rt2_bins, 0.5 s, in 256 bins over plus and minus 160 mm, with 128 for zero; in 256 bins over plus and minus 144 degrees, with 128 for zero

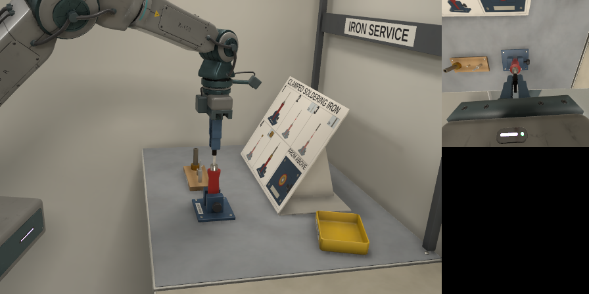R 548 317 176, 0 0 -100, 33 -95 0, 10. Camera 630 -630 504, -7 94 -33, 100 8 3

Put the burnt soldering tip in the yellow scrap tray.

0 151 119 162 130 124 126 254
